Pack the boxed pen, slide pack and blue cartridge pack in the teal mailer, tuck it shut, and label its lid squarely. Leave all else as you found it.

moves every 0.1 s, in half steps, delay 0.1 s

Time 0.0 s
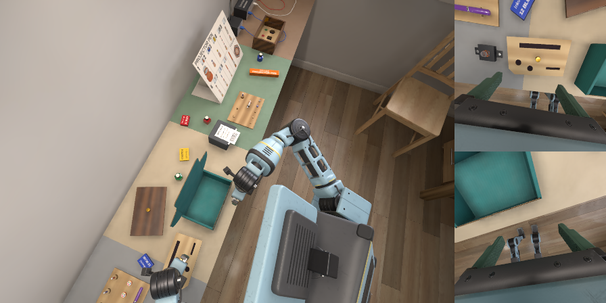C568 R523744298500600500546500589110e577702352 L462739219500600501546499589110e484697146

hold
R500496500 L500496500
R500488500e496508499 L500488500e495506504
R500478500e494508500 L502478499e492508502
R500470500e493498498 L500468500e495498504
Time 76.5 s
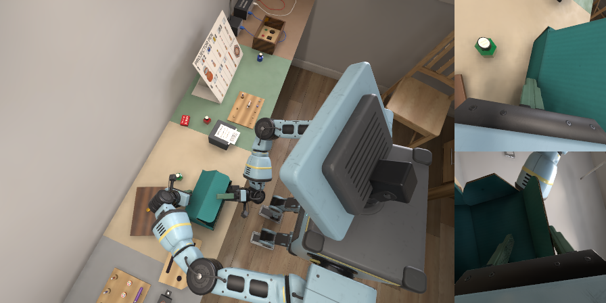C568 R492729290411456488546413482071e552711361 L465758301538585536590474465000e490692223

R507498503489502474500
R511496502487500468500
R513492501487500468500
R517490500488500469500e502488520
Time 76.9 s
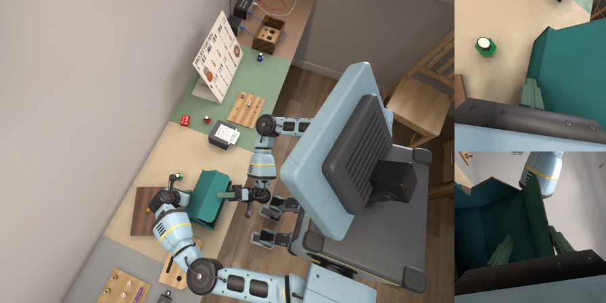C568 R494729291404473492528405489071e554711364 L465758301538585536590474465000e490692223

R524490500488500469500e502486520
R534488503487500468500e506492523
R542484504488500467500
R547480503489500468500
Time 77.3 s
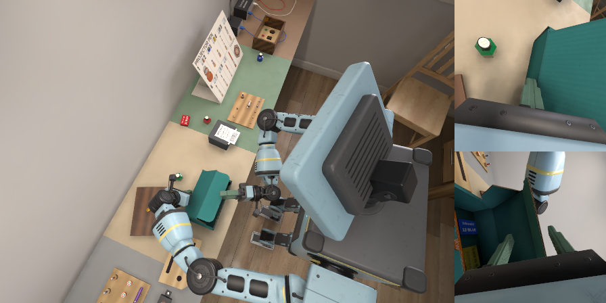C568 R500726291400496493504400499071e555709369 L465758301538585536590474465000e491692223

R544474503488500469500
R526476501489502468500
R504480499494506467500e487486492
R495480496497508468500
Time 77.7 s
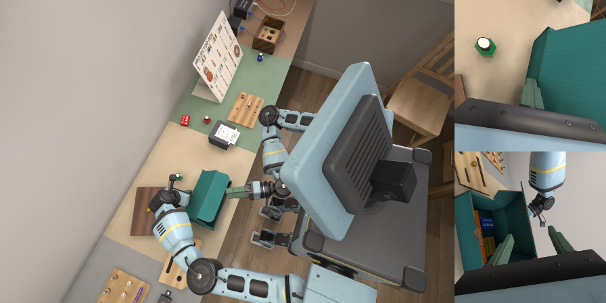C568 R508721292402520494479402507071e557708372 L465758301538585536590474465000e490692223

R493480497498510467500
R495482496498510467500
R495482496497508468500
R493482497497508468500
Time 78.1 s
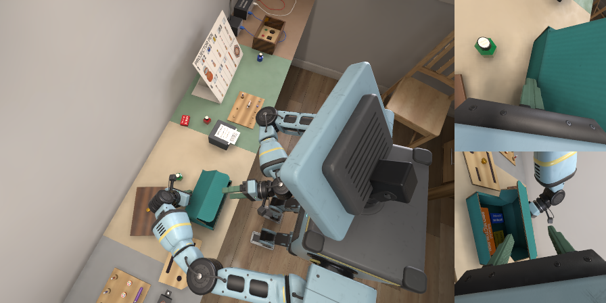C568 R506717291410544499456411511071e552706368 L465758301538585536590474465000e491692223

R493484497497508468500
R492486499497510468500
R492488499497510468500
R486490501497508468500e478474479
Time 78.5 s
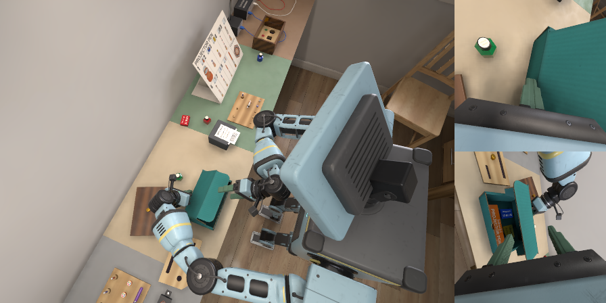C568 R505713290424565504437424517071e548704362 L465758301538585536590474465000e491692223

R480492502498508467500e475458489
R472496505498508467500e476454490
R465500506497508468500e478456494
R459506508497508468500e479452498
